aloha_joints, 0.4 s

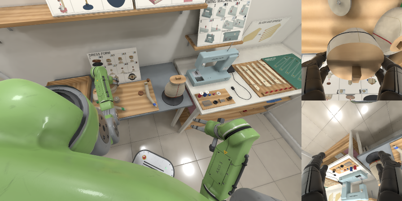R joints -5 -55 69 115 127 137 42, 371 -180 1028, 37 0 -93, 0 100 0, 126, tips 18 -74 147, 18 74 147, -18 74 147, -18 -74 147. L joints 44 18 14 75 33 -98 -71, 510 584 879, 34 24 -91, -54 84 2, 101, tips 19 59 147, 18 -58 147, -18 -57 147, -18 59 147. Torso joints 760. Base. Camera 95 30 1592, 48 21 -85, 40 -92 0
[0.760, 0.307, 0.236, 1.303, 0.583, -1.702, -1.241, 0.80, 0.019, 0.059, 0.147, 0.018, -0.058, 0.147, -0.018, -0.057, 0.147, -0.018, 0.059, 0.147, -0.082, -0.966, 1.208, 2.014, 2.209, 2.388, 0.737, 1.00, 0.018, -0.074, 0.147, 0.018, 0.074, 0.147, -0.018, 0.074, 0.147, -0.018, -0.074, 0.147, 0.760, 0.000, 0.000, 0.000]

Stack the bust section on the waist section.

[0.660, 0.254, 0.410, 1.410, 0.769, -2.079, -1.171, 0.68, 0.019, 0.034, 0.148, 0.018, -0.019, 0.145, -0.018, -0.020, 0.145, -0.018, 0.022, 0.146, -0.083, -0.965, 1.208, 2.015, 2.209, 2.388, 0.737, 1.00, 0.018, -0.074, 0.147, 0.018, 0.074, 0.147, -0.018, 0.074, 0.147, -0.018, -0.074, 0.147, 0.760, 0.000, 0.000, 0.000]
